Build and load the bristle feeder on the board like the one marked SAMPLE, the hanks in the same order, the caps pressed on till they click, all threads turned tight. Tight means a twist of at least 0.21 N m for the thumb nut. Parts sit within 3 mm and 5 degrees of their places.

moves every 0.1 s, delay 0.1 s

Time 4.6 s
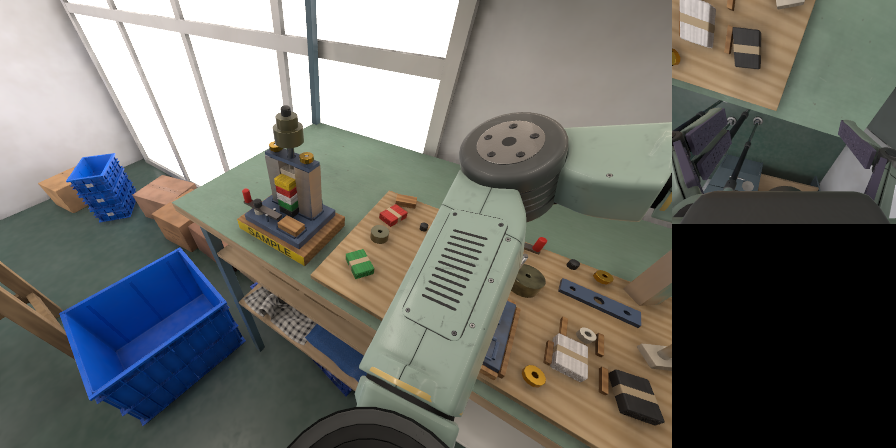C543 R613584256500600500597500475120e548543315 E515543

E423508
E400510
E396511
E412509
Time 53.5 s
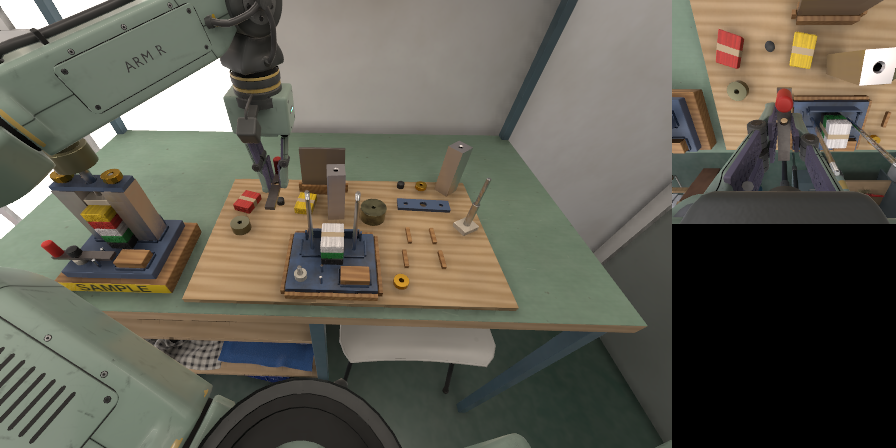C546 R472574342500600500599500511016e420535268 E483547

R482497465499464500500
R488496465499466499500
R496496465499468500500e497496465
R506500470499470500500e497501477
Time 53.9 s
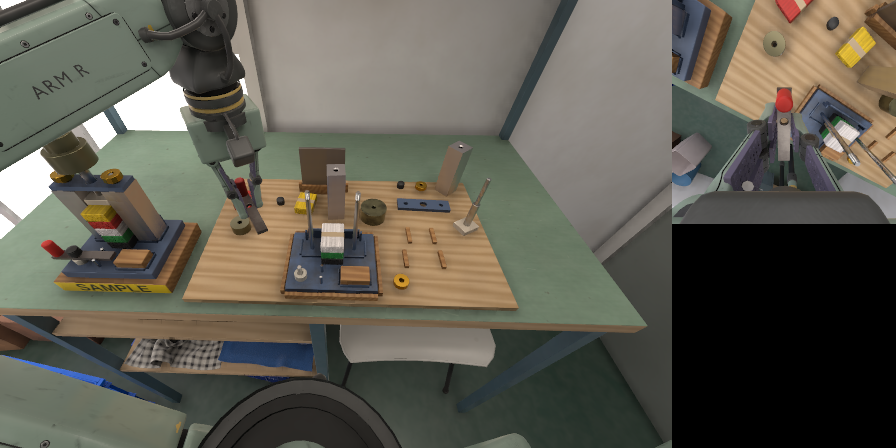C546 R465573326500600501580499560016e417535251 E483547

R515507476499472500500e497504489
R525517484499470500500e498503500
R532526488500467499500e497507511
R532532493500467499500e496512520
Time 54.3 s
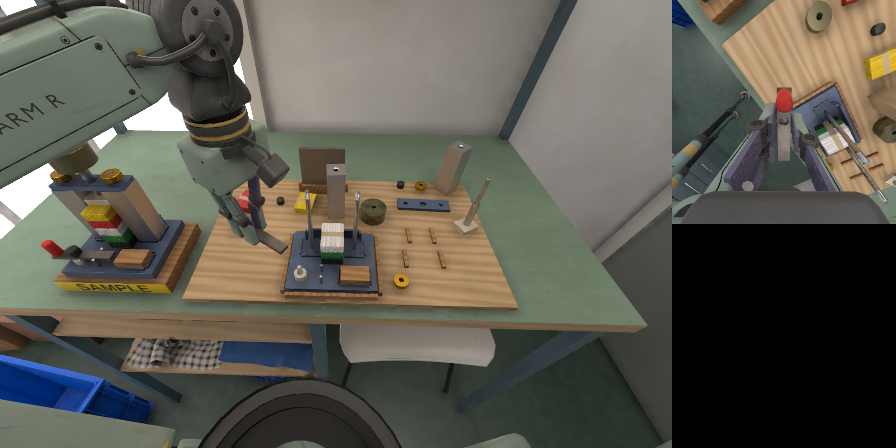C546 R473578317499600500545500589016e416536251 E483547

R528533497500469499500e496514523
R521528499500476500500e497512521
R515520499500484500500e500506515
R508509500500492499500e500501505
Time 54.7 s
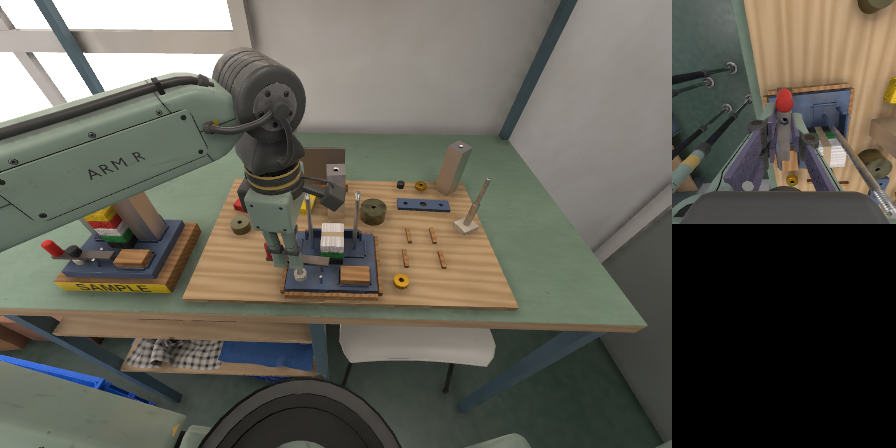C546 R484591315499600500507500600016e415540259 E483547

hold
R500500500
hold
hold
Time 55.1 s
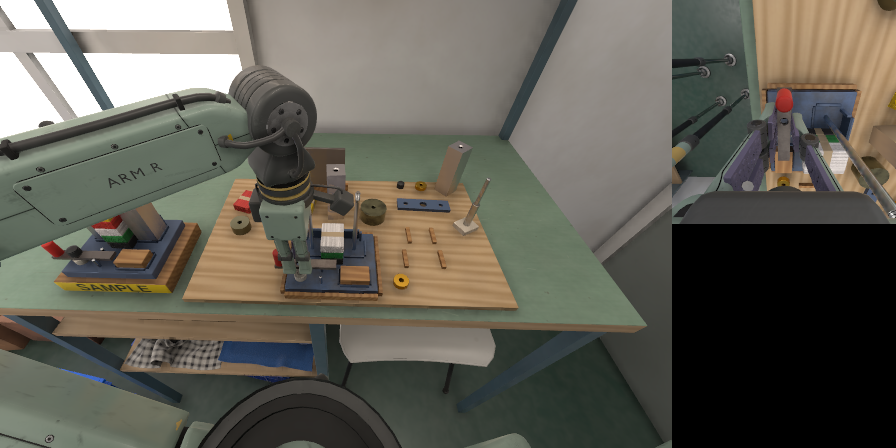C546 R486593315500600500502500600016e415541259 E483547

R499503500
R499506500
R500509500
R500509500
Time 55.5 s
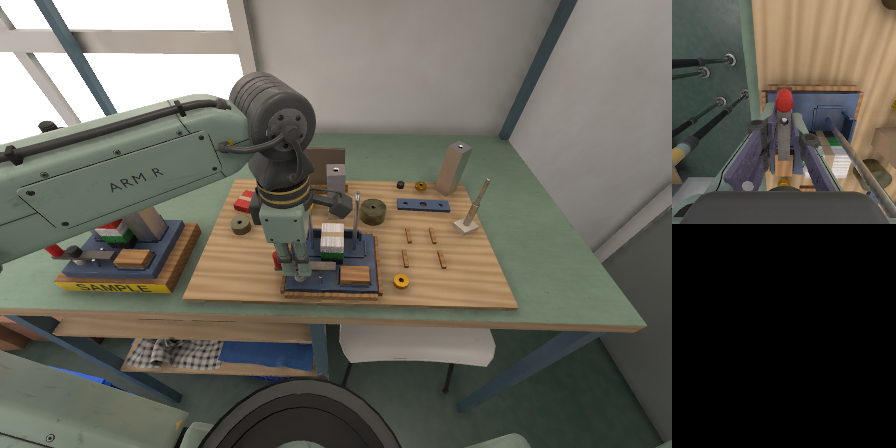C546 R485595315500600500502500600016e415542259 E483547

R500509500
R500509500
R500506500
hold
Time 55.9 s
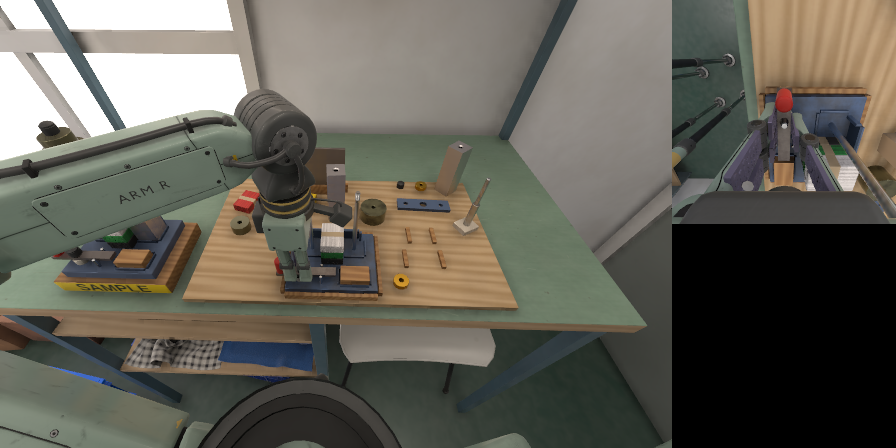C546 R485599315500600500502500600016e414543260 E483547

hold
R500500500500500500510
R500500500500501500506
hold
R500500500500500500500
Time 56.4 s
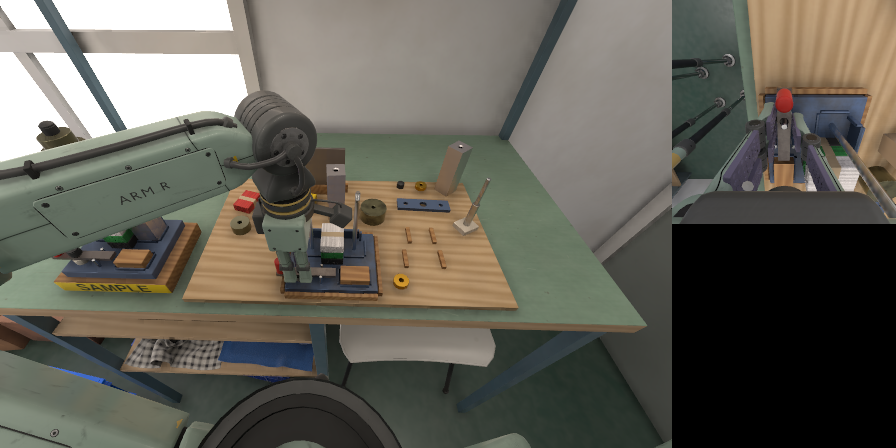C546 R485599315500600500503500600022e414543260 E483547

hold
hold
R500494500
R500486500
R500480500
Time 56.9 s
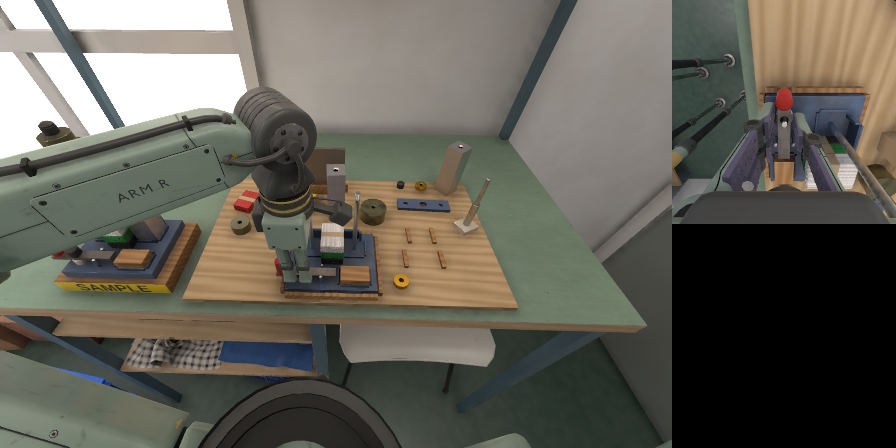C546 R485596315500600500503500600022e414542259 E483547

R501477500
R506476500
R514478499500501500511
R529484499e512489525
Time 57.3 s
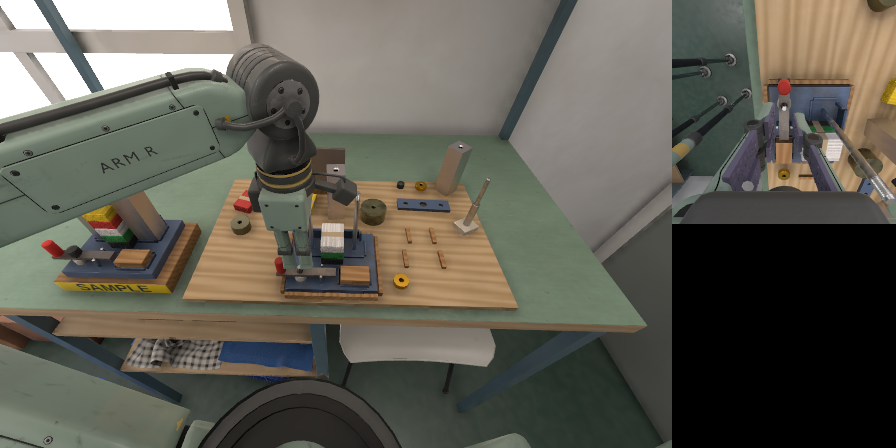C546 R488586315500600500503500600022e417538261 E483547

R542490500500502500500e517491541
R550498504e522495553
R551504509500502500500e527497556
R550508518500503500500e532503559
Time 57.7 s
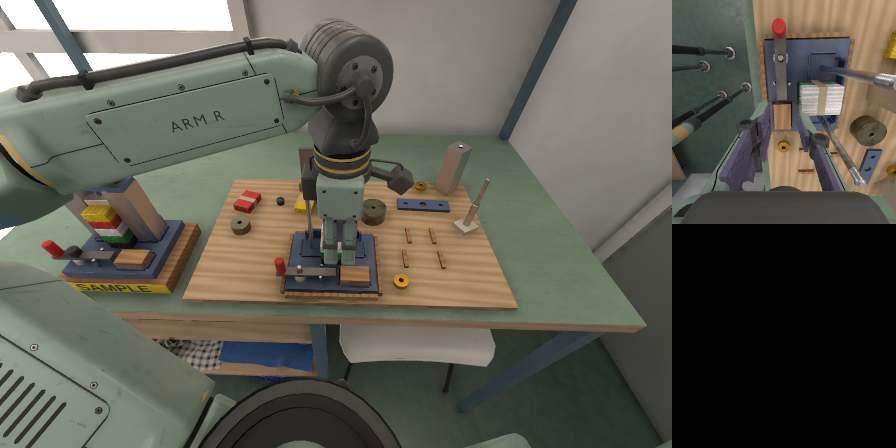C546 R508584317500600500506500600033e426535282 E483547

R546511527e534508557
R538512537500502499500
R531511545500503499500
R523510549501503499500
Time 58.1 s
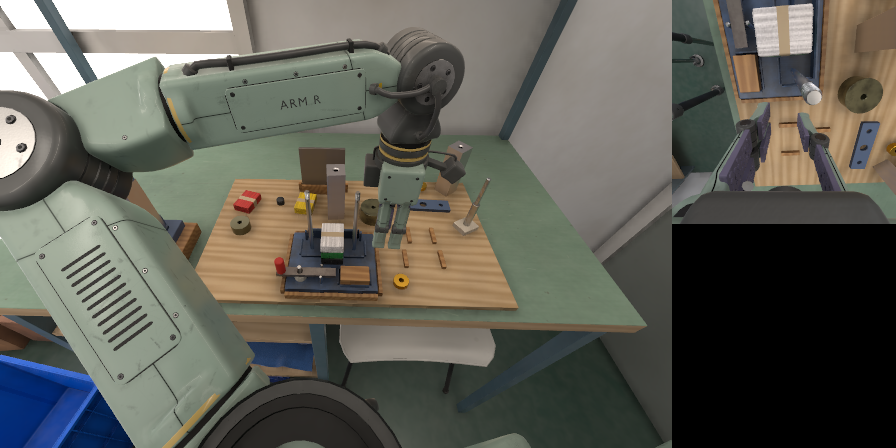C546 R526588332499600499510501599033e441537303 E483547

R517510552501502499500
R513509554501502499500
R512508555501503500500
R514507555e529508522
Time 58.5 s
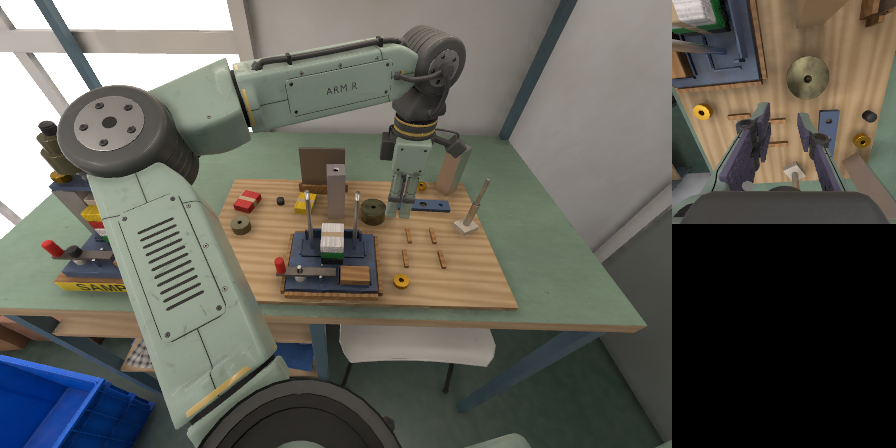C546 R533592354500600499514501599033e452541315 E483547

R516507555501502500500e532508521
R515507552e532510519
R512509548502501500500e530512517
R508509538e523510512
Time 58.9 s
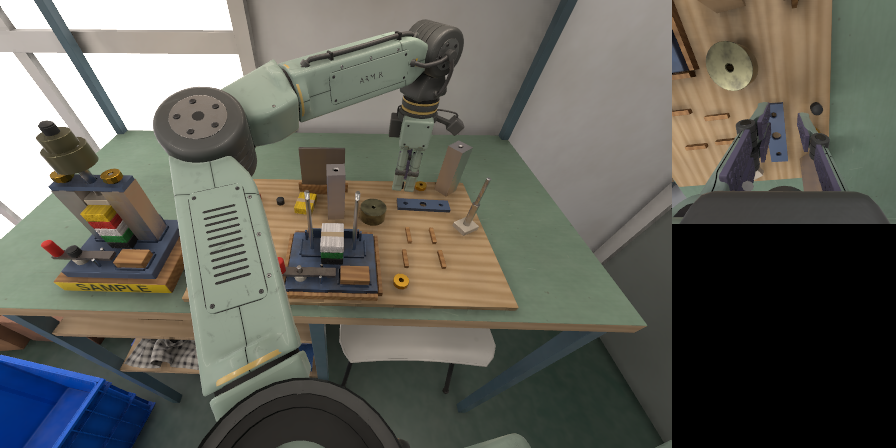C546 R540595376500600499516501599033e468545324 E483547

R505506526e516507508
R501503515e508504504
R499502506e501501501
hold
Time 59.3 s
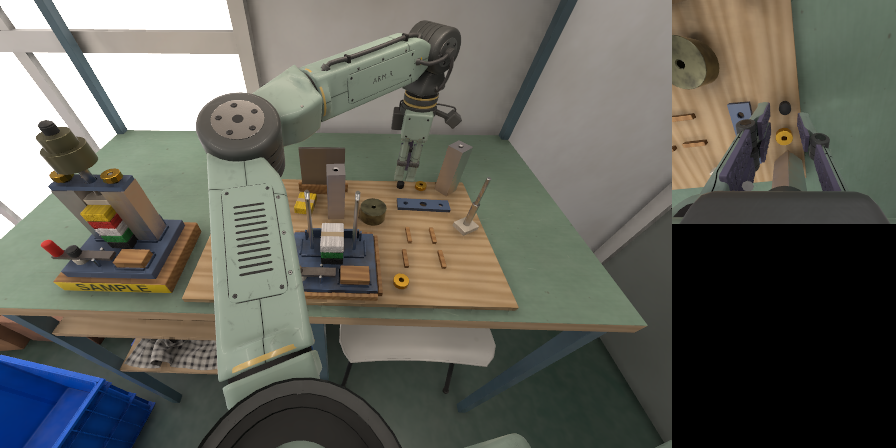C546 R541597383500600500516500599033e472547326 E483547

hold
hold
hold
R499511500
R499521500
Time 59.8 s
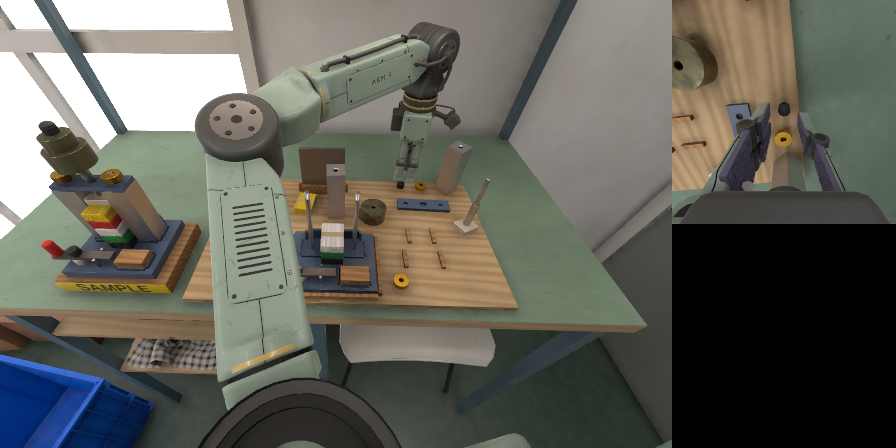C546 R541597383500600500516500599033e472548326 E483547

R499522501
R500517500
R500509500
hold
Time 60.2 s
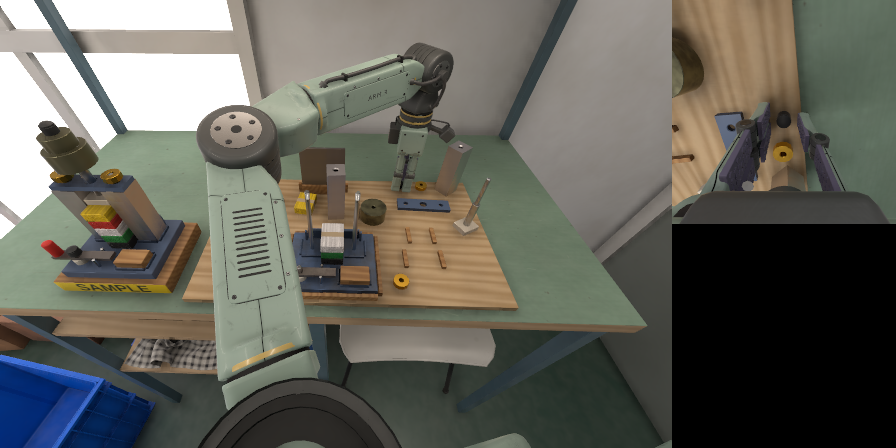C546 R541606383500600500516500599033e470552327 E483547

hold
R500499499500500500468
hold
R500500500
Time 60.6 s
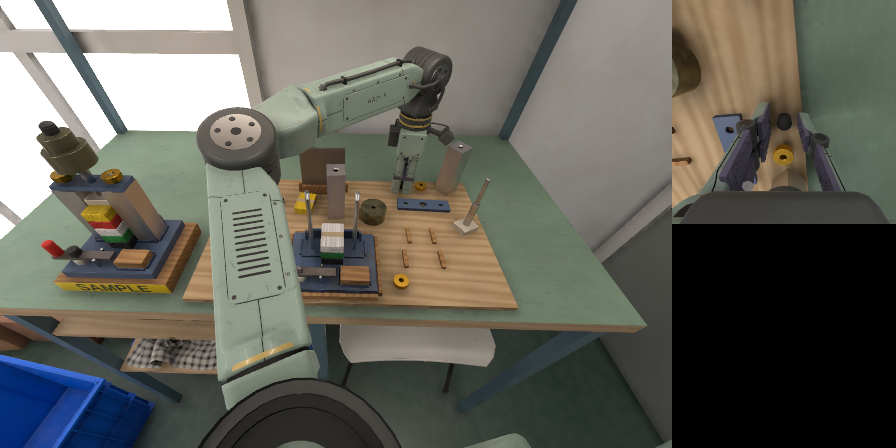C546 R541606383500600500516500599028e470552327 E483547

hold
hold
hold
hold
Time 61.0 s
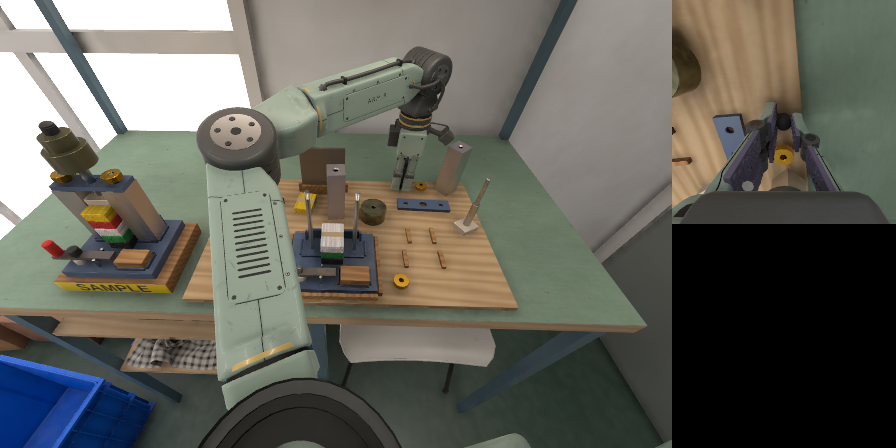C546 R541606383500600500516500599017e470552327 E483547

hold
hold
hold
R500496500
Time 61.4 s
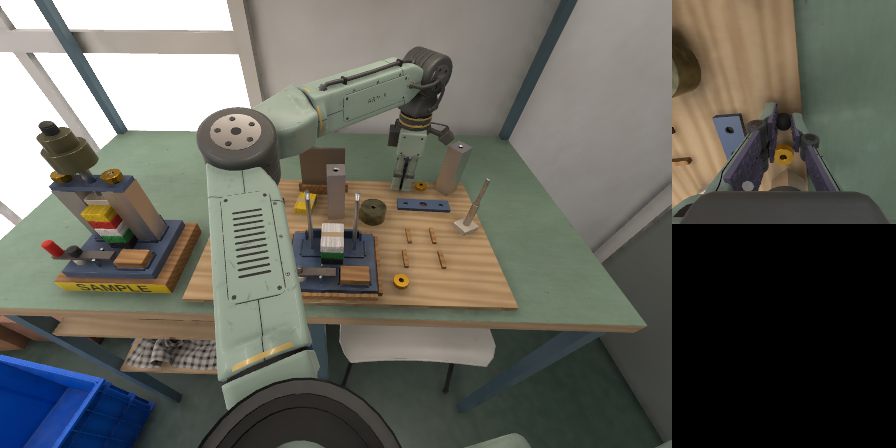C546 R541606383500600500516500599016e470552327 E483547

R500491499
R498482494e498488495
R495476488e493484492
R491474474500501500500e482483487
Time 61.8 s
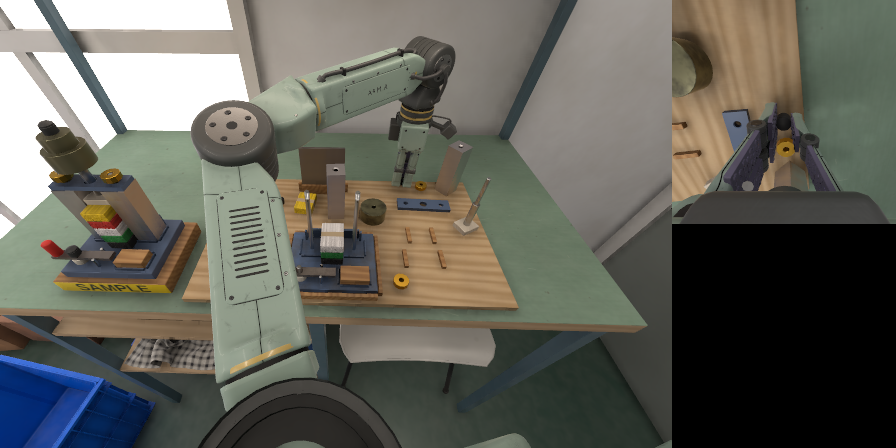C546 R540599381500600501516499599016e469548325 E483547

R486478461e472484483
R483482453499501500500e467485479
R482486450e467487477
R482490448499501500500e468490476
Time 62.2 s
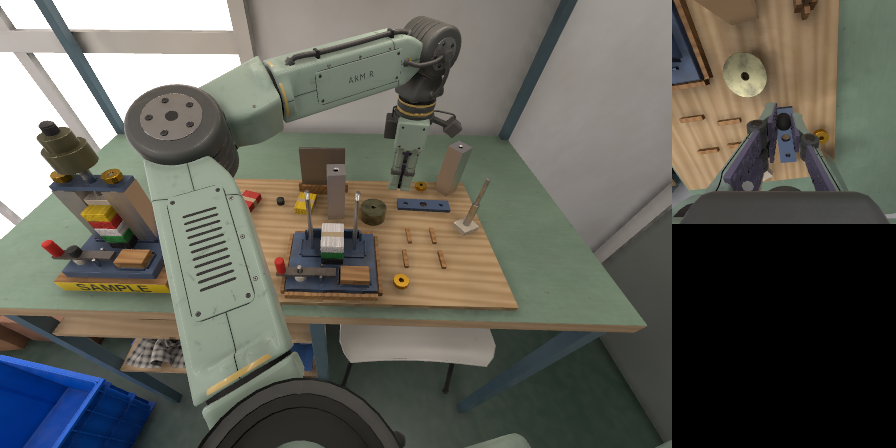C546 R533591362500600501518499598016e455541316 E483547

R483491447e469492476
R482492448498501500500e471493475
R480492449498502500500e471494473
R476493450
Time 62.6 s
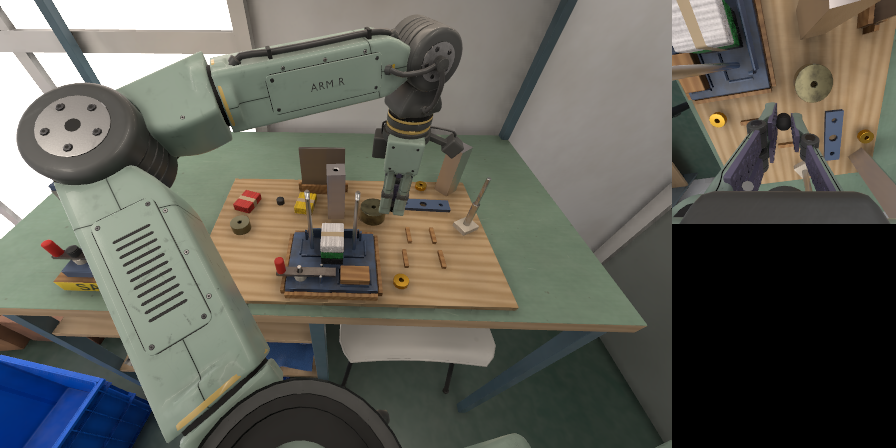C546 R525587339500600501520499598016e442537304 E483547

R472494452499501500500
R467495455499501500500
R463497460498501500500
R458502467498502500500
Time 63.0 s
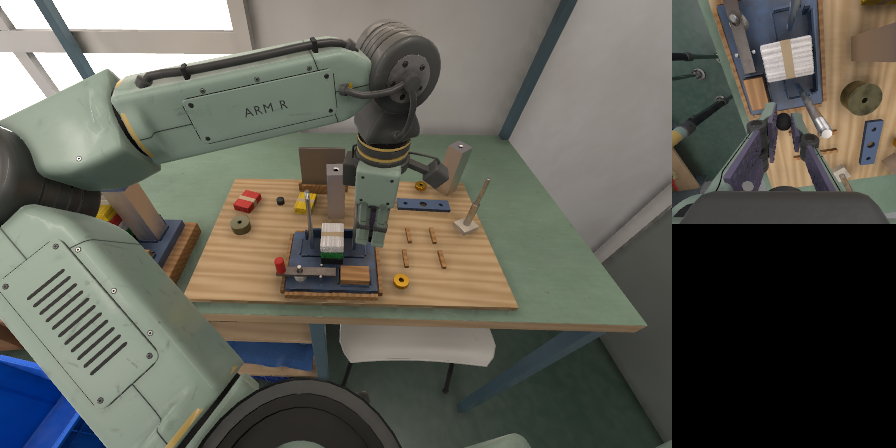C546 R512585320501600501521499598016e427540290 E483547

R453507475
R453512489e472518456
R456515500499501501500e479510456
R465514505e486510469
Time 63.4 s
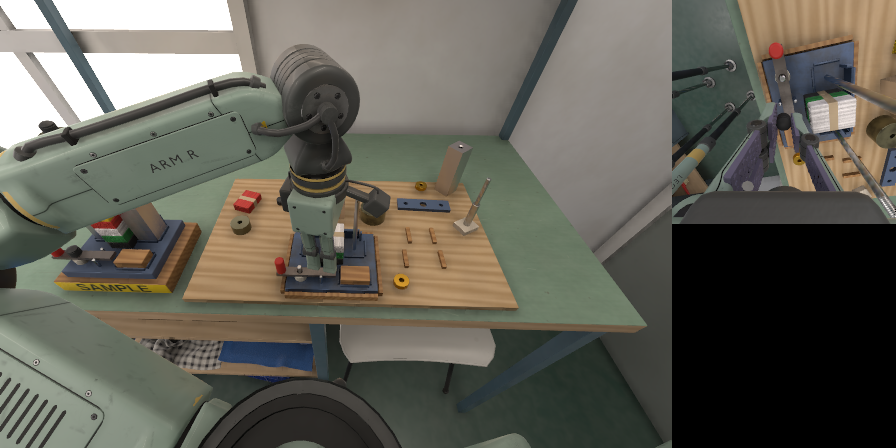C546 R492589314501600500523500597016e415548271 E483547

R476511507
R488506505
hold
hold
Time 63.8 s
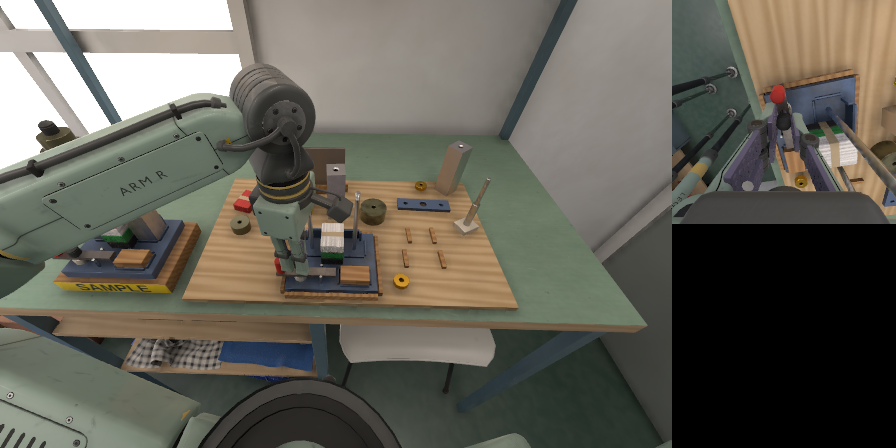C546 R485592316500600500523500597016e412552266 E483547

hold
R500503501
R500506501
R500508500
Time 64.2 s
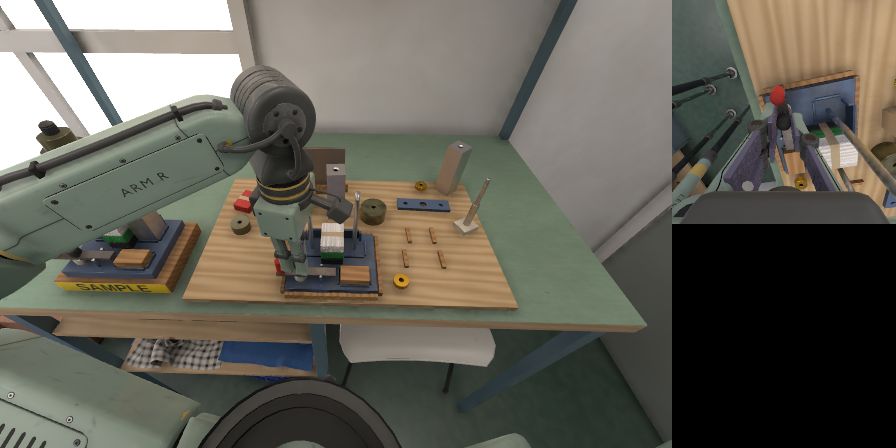C546 R485594316500600500523500597016e412552266 E483547

R500508500
R500509500501500500500
R500509500
R500509500
